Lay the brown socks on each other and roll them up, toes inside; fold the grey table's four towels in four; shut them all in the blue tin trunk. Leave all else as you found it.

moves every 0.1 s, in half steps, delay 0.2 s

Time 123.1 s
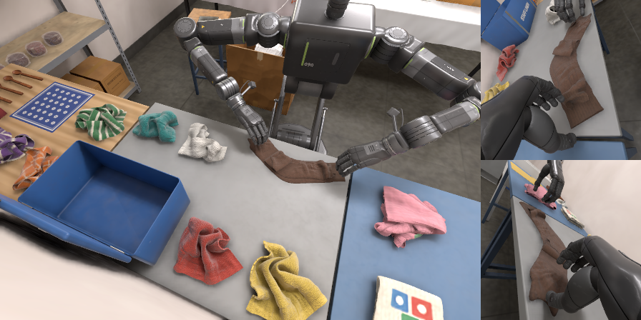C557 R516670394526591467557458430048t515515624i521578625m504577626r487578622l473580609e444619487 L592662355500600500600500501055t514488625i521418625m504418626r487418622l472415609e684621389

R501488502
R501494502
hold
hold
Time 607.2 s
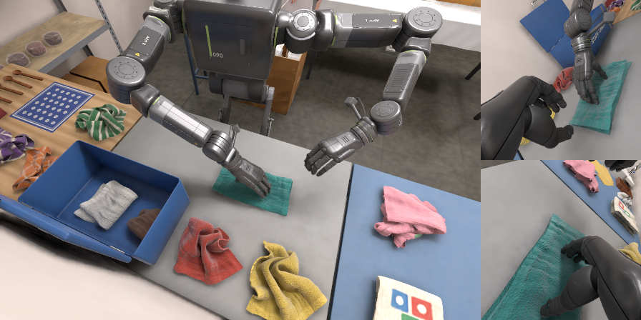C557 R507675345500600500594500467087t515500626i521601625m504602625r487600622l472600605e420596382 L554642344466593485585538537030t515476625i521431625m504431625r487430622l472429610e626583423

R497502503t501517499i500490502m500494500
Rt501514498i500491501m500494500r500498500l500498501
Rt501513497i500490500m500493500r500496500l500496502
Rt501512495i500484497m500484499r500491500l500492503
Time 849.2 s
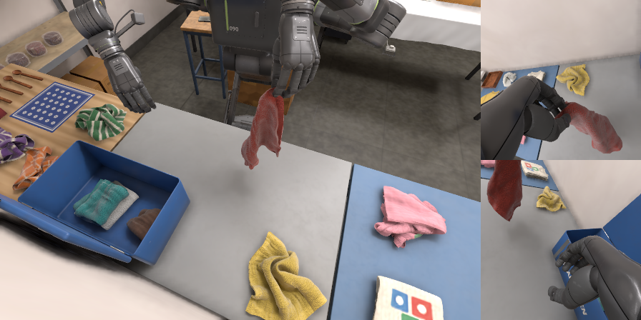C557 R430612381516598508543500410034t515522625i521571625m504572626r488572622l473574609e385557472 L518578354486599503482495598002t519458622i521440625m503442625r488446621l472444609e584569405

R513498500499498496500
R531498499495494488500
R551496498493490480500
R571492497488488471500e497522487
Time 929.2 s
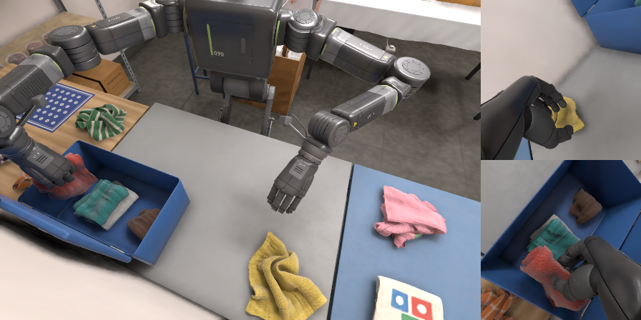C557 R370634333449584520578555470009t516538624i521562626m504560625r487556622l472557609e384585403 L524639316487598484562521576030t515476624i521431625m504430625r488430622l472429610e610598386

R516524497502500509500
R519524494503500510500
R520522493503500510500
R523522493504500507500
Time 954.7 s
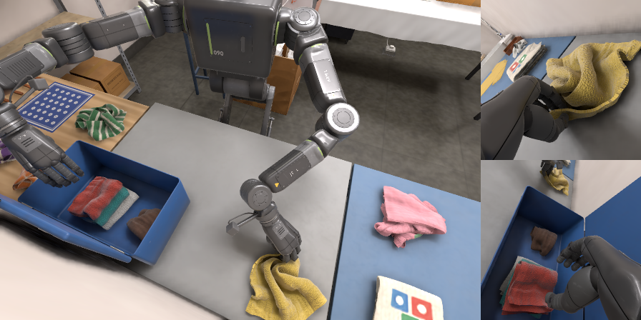C557 R386622329493600505578509439053t515512624i521580626m504580625r488581621l473583610e373587414 L527676287511599489434515574003t517457620i521440624m504438624r487439622l472437610e566616361

Lt499505502l500502500
Lm500501500r500502500
Lt499504501r500502500l501502500
hold
L501500502496500498500t500504501r500500499l500500499
L501500502492500494500t499504502i500499501m500500501r500502500l500503500
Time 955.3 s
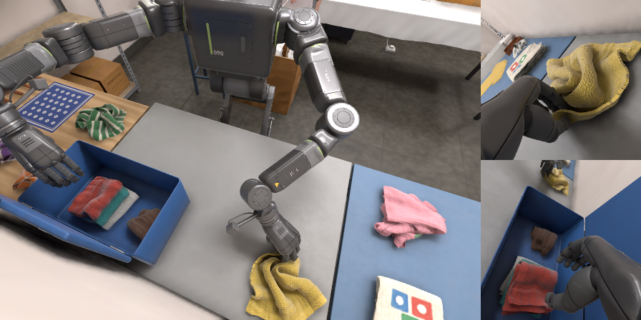C557 R386622329493600505578509439053t515512624i521580626m504580625r488581621l473583610e373587414 L527676287511599489434515574007t516461622i521440624m504438625r487442622l472440610e566616361

L501502502491500492500t500501502i500502501m500504501r500505500l500505500
L500502503491500492500t500500501e492498497
L500502503491500492500t500498501i500505500m500506500r500505500l500506500
L500504503489500491500t500497501i500505500m500506500r500505500l500505500
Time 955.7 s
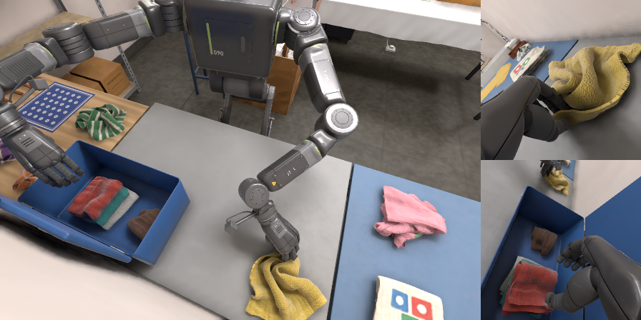C557 R386622329493600505578509439053t515512624i521580626m504580625r488581621l473583610e373587414 L527675287515597483435523573006t515462624i521442626m504441626r487447622l473445609e565616361

L500504503489500491500i500506500m500506500r500505500l500505500
L501504504489500491500t500495500i500507499m500507499
Lt500493500i500508499m500507499
L503506503497500497500t500497499i500505499m500508499
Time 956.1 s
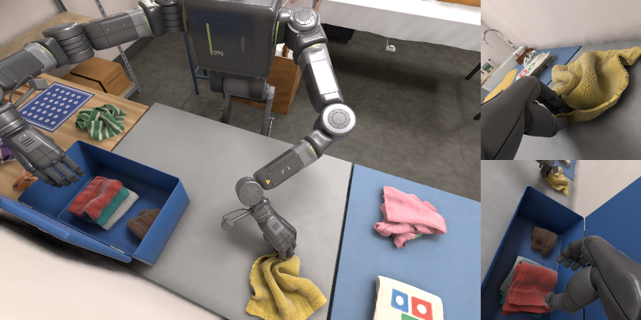C557 R386622329493600505578509439053t515512624i521580626m504580625r488581621l473583610e373587414 L527675287520595477437531571001t515461625i521445627m504445627r487452622l472450610e564616361

Lt501489496i499509497m500506497
Lt502478492i498515494m501510495
Lt503470489i498518492m501511494
Lm501511495
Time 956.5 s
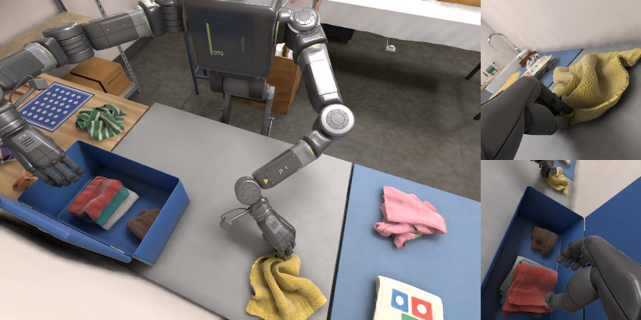C557 R386622329493600505578509439053t515512624i521580626m504580625r488581621l473583610e373587414 L527675287522594475437534570000t515461626i521446627m503448627r487453622l472451609e563616361

hold
hold
L505502503
L505500503
L506496500
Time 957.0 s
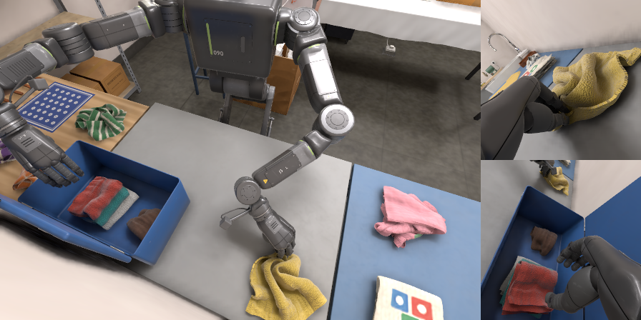C557 R386622329493600505578509439053t515512624i521580626m504580625r488581621l473583610e373587414 L526675287522594475437534570000t514458626i520444627m503447628r487453622l472451609e563617361

L504490502
L504482502
L501478502i500520492
L500474503503502503500
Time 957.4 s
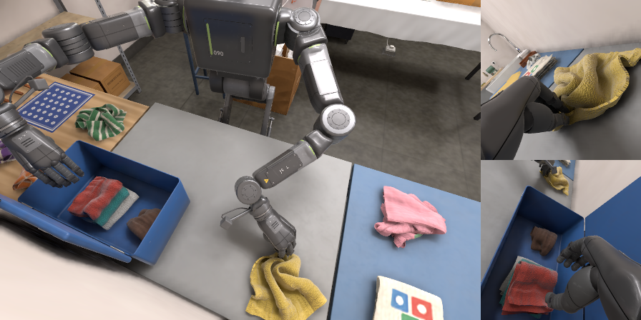C557 R386622329493600505578509439053t515512624i521580626m504580625r488581621l473583610e373587414 L527673287522594475437533570000t514458626i520444627m503447628r487453622l472451609e564616361

L500470506505504503500
L500462506507506505500
L498460507508506506500
L497458508509506508500
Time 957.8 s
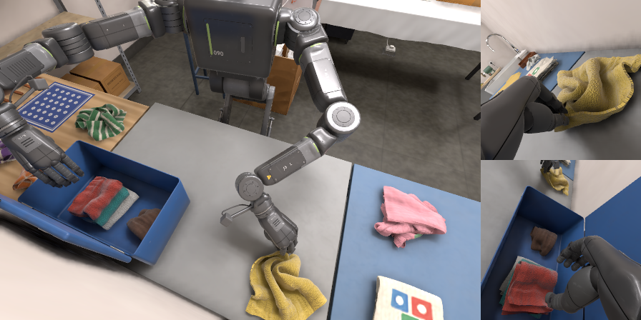C557 R386622329493600505578509439053t515512624i521580626m504580625r488581621l473583610e373587414 L526668288520595477438530573000t513458626i517445627m503448627r487453622l472451609e567613361

L497458508509508508500
L497458508509508508500e517474498
L498464507509506508500
L497472505508506506500
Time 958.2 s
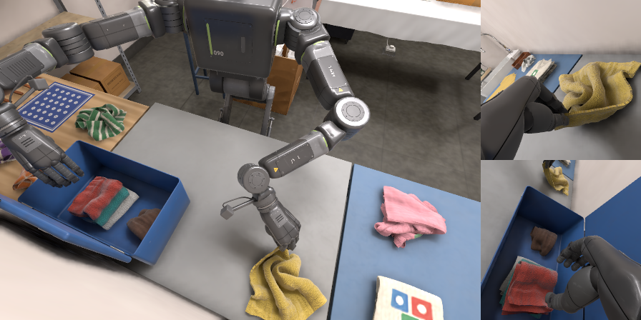C557 R386622329493600505578509439053t515512624i521580626m504580625r488581621l473583610e373587414 L526661289514597482440523577000t513458626i517445627m503448627r487453622l472451609e570610361

L500482506
L500490503501502502500
hold
hold
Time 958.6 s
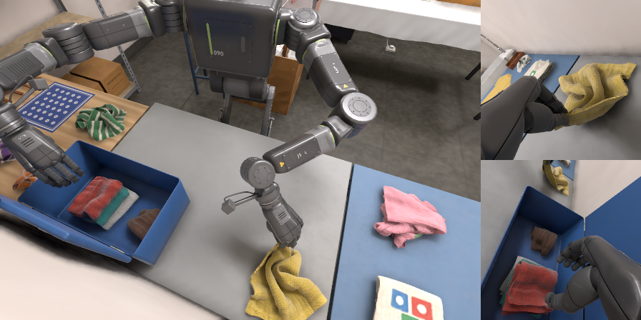C557 R386622329493600505578509439053t515512624i521580626m504580625r488581621l473583610e373587414 L525656290510598486442518580000t513459626i517445627m503448627r487453622l472451609e572607361

hold
hold
hold
L500496503
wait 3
R505496503500504497500t500503500i500497500m500497500r500497500l500499500 L500490503501502502500
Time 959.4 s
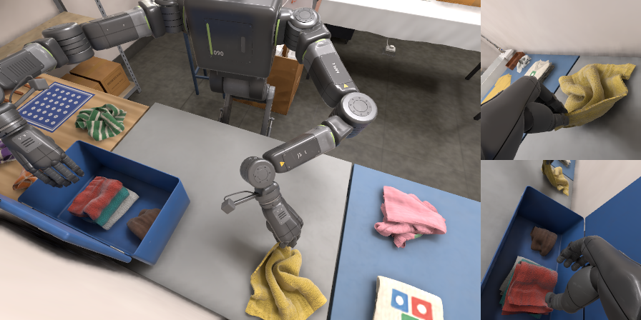C557 R386622329493600505578509439053t515512624i521580626m504580625r488581621l473583610e373587414 L525656290510598486442518580000t513459626i517445627m503448627r487453622l472451609e572606361

R508494503502506496500t500509500i500495500m500495500r500495500l500493500 L498482504501504502500
R514490504502510493500t500505500i500495500m500495500r500495500l500491500 L497466508503506500500
R521486506503514492500t500504500i500494500m500495500r500495500l500497500 L494456511504508502500
R525484508502518490500t500504500i500495500m500495500r500495500l500497500 L490446513505512503500
R526484506504520489500 L492442515505512503500
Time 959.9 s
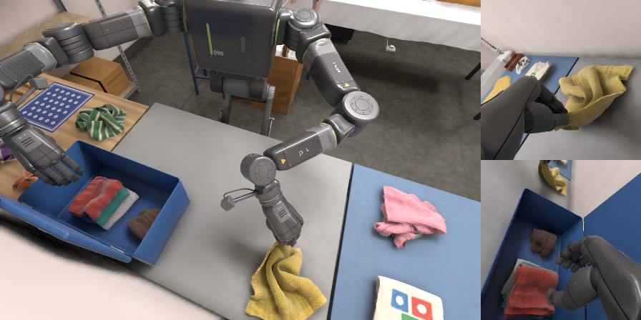C557 R388621330497600507575507435042t515518624i521575626m504575625r488576621l472575610e373587415 L524651291509599487445516582000t513459626i517445627m503448627r487453622l472451609e573604361

R526484506504520489500t500502500i500497500m500499500 L492440515505512503500e510468499
R528484505504520489500t500508499i499495499m500498500 L490438513507514505500
R528484508502520487500t499501500i499500500m500499500 L489438512507514505500
R528484508504520486500i500502500 L490440513505514503500
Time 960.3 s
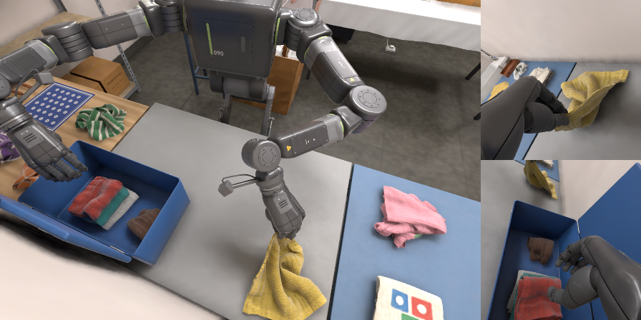C557 R392619331504599509567504426034t516522624i521571626m504571625r488572621l472573610e371587417 L522642294507599490451512586000t513459626i517445627m503448627r487453622l472451609e575600361

R528484508504520486500 L490440513505512503500
R531486508505520488500t500499500 L490440513505512503500
R535490507505522485500 L489440515505512503500
R541494507504522480500 L487440516504512505500
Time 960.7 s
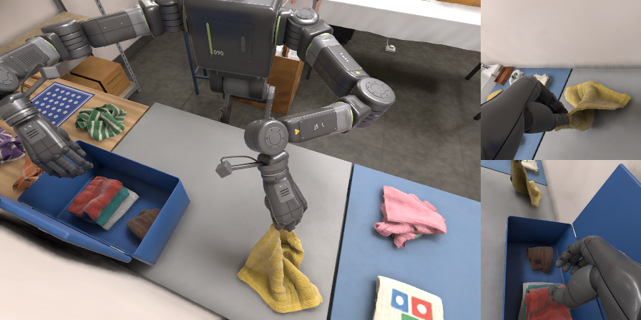C557 R398616332514598510557501418032t515523624i521570625m504570625r488572621l472573610e369587420 L519630296503600493459508591000t513459626i517445627m503448627r487453622l472451609e577595361

R545498509503522479500 L489440518502512506500e503472500
R548498509505520478500 L487442519502512506500e503472500
R549498511505520478500e492506515 L487442519502512506500i503520493e500474500
R550498509505522478500 L487442516502510506500
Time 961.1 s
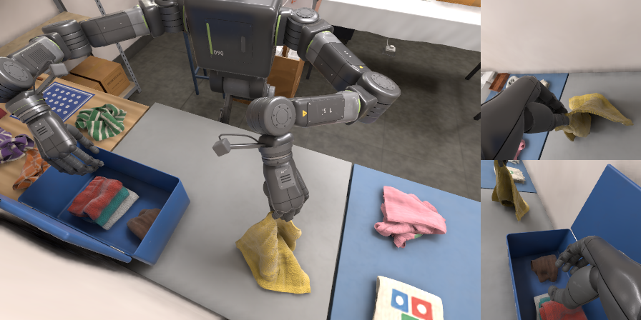C557 R406615333528595511543497410033t515523624i521571625m504570625r488572621l472573610e367589423 L517618299500600496467504594000t514459626i517445627m503448627r487453622l472451609e577590361

R550498509505522478500 L487440516502510506500
R550502509505522475500 L489442518502510506500
R549500508505522475500 L487442519502512506500
R548500509505522478500 L486442517502512506500
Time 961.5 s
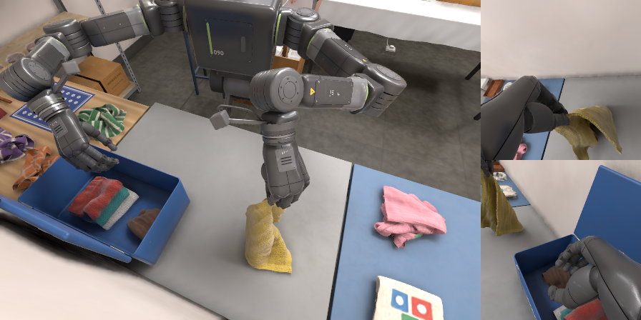C557 R417615335544589509529495404033t515523624i521571625m504570625r488572621l472573610e366590426 L514607302495600498474501597000t514459626i517446626m503449627r487453622l472451609e577585361

R552500511505522478500 L486440517502512506500
R549500511505522478500 L489442518504510505500
R549500511505522478500 L489442518504510505500
R550500509505522478500e495498510 L489442518502510506500e492470499
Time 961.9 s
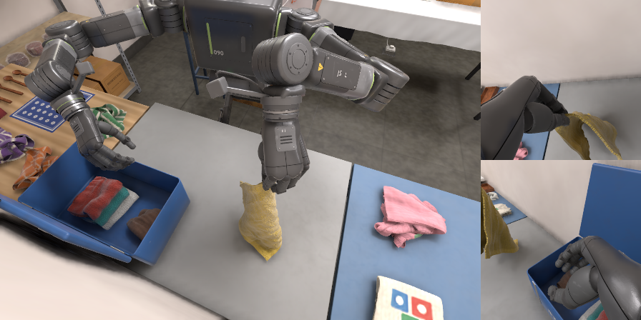C557 R429615336561579502510495401033t515523624i521571625m504570625r488572621l472573610e364593430 L510593306491600500483498599000t514460626i517446626m503449627r487453622l472451609e575579360

R548500509505520478500 L489446518502510506500e490474501
R543498510503518479500 L490450516502510506500e490474501
R533498508503514485500 L492462512501508504500
R524500506502510490500 L495474507
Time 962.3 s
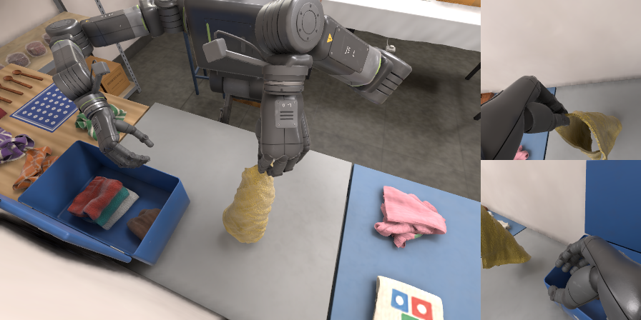C557 R438615337571570496497498400033t515523624i521571625m504570625r488572621l472573610e363593431 L508584309488599503489496599000t514460626i517446626m503449627r487453622l472451609e573575361

R511498504500504494500 L498486504501502502500
hold
hold
R501498502
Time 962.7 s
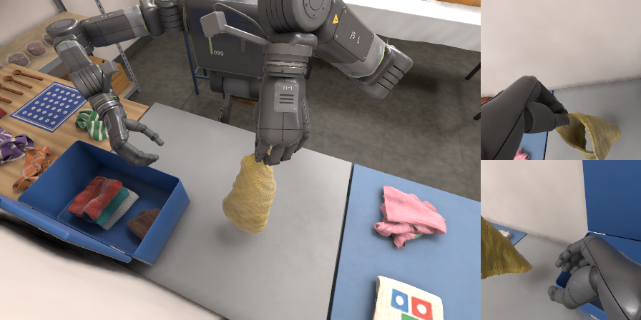C557 R443615338576564491489499401033t515523624i521571625m504570625r488572621l472573610e363593431 L506578310486599504493495600000t514460626i517446626m503449627r487453622l472451609e572572361

hold
hold
hold
R503498500
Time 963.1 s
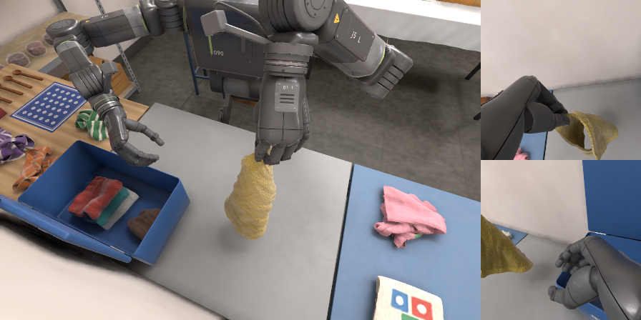C557 R443615338576564491489499401033t515523624i521571625m504570625r488572621l472573610e363593431 L506578310486599505493494600000t514460626i517446626m503449627r487453622l472451609e572572361

hold
hold
hold
B498500500
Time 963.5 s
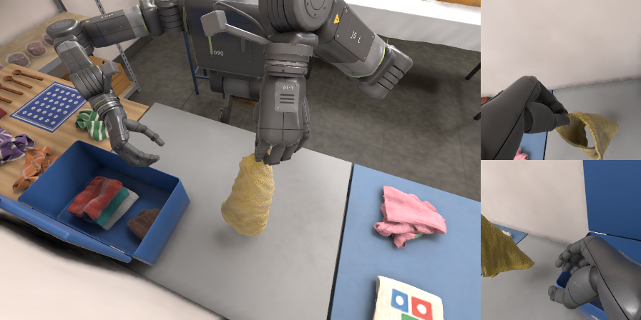C557 R443615338576564492489499401033t515523624i521571625m504570625r488572621l472573610e363593431 L506578310486599505493494600000t514460626i517446626m503449627r487453622l472451609e572572361

B490500500
R501498504 B476500501
B461501501
B450501502
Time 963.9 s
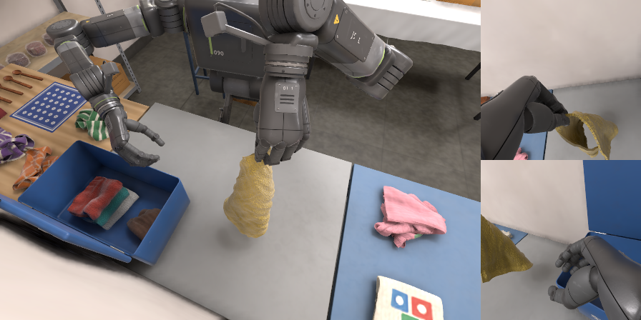C557 R443616339576564492489500401033t515523624i521571625m504570625r488572621l472573610e365593435 L507579312486599505493494600000t514460626i517446626m503449627r487453622l472451609e573572365

B442501502
B442501502
L497502497500500500500 B446501501
R499506490503500500500 B453501502
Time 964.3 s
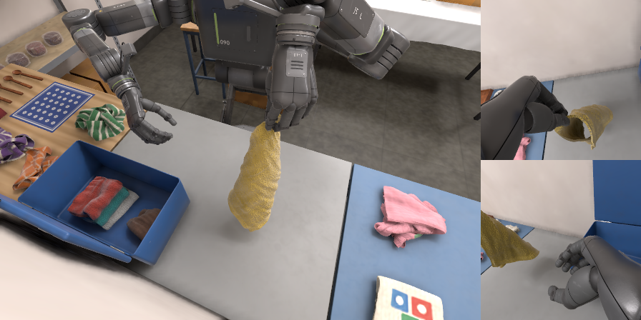C557 R451614363576564492490499400033t515523624i521571625m504570625r488572621l472573610e371593457 L514577336486599504493495600000t514460626i517446626m503449627r487453622l472451609e580572388

B466500501
B480500501
hold
hold
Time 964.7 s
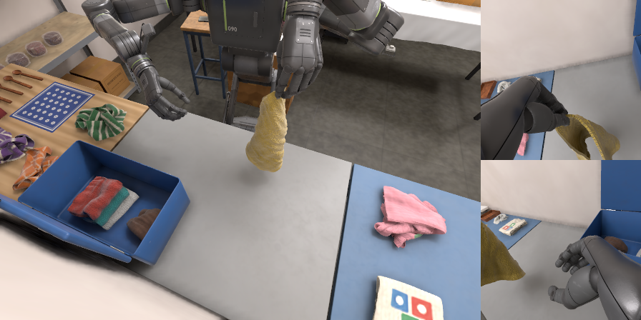C557 R456614380576564492490500400033t515523624i521571625m504570625r488572621l472573610e375593470 L519578353486599504492495600000t514460626i517446626m503449627r487453622l472451609e584572402

hold
hold
hold
hold
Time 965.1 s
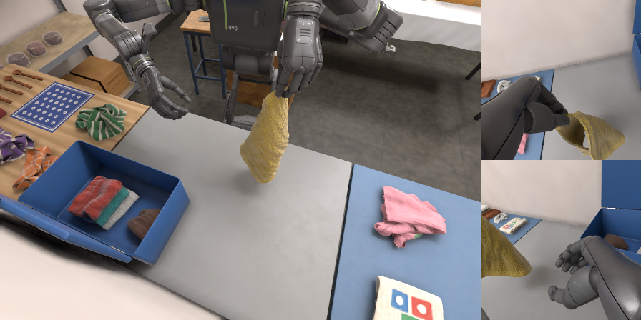C557 R456615379576564493490500400033t515523624i521571625m504570625r488572621l472573610e375593471 L519579352486599505492494600000t514460626i517446626m503449627r487453622l472451609e584572404

hold
hold
hold
hold
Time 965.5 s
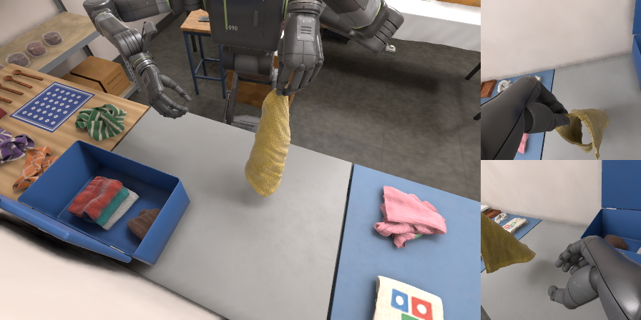C557 R456615380576564493490500400033t515523624i521571625m504570625r488572621l472573610e375593472 L519578354486599504492495600000t514460626i517446626m503449627r487453622l472451609e585572404

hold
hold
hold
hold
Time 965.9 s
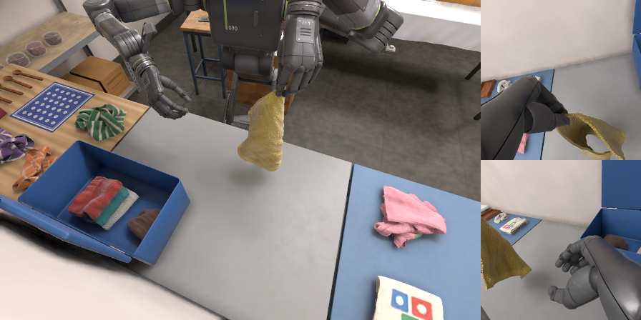C557 R456615380576564493491500400033t515523624i521571625m504570625r488572621l472573610e375593472 L519578353486599504492495600000t514460626i517446626m503449627r487453622l472451609e585572404

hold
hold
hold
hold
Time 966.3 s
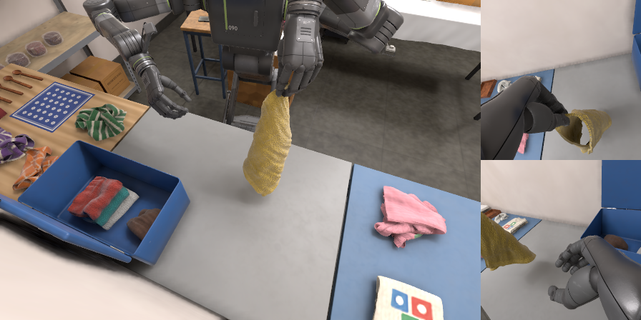C557 R456615380576564493491500400033t515523624i521571625m504570625r488572621l472573610e375593472 L519578353486599504492495600000t514460626i517446626m503449627r487453622l472451609e585572404

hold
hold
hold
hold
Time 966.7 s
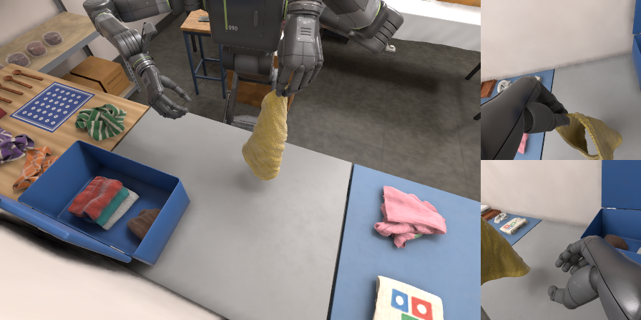C557 R456615380576564493491500400033t515523624i521571625m504570625r488572621l472573610e375593472 L519578353486599504492495600000t514460626i517446626m503449627r487453622l472451609e585572404

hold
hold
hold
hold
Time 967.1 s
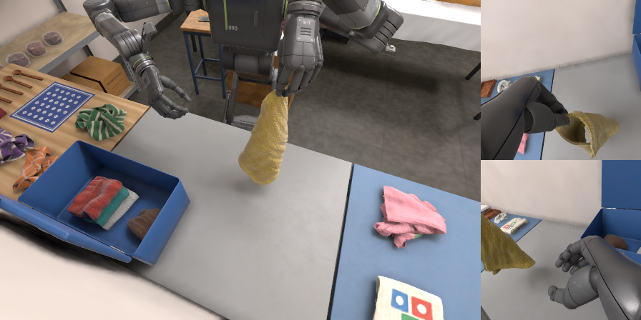C557 R456615380576564493491500400033t515523624i521571625m504570625r488572621l472573610e375593472 L519578353486599504492495600000t514460626i517446626m503449627r487453622l472451609e585572404

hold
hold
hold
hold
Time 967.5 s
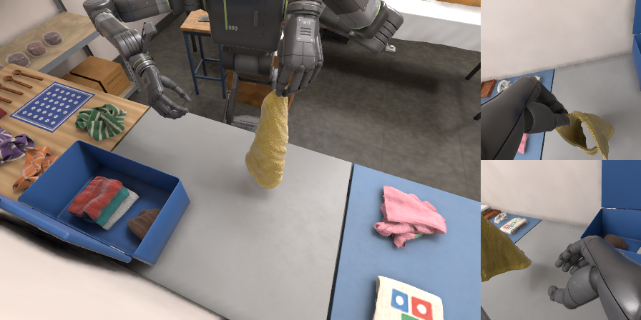C557 R456615380576564493491500400033t515523624i521571625m504570625r488572621l472573610e375593472 L519578353486599504492495600000t514460626i517446626m503449627r487453622l472451609e585572404

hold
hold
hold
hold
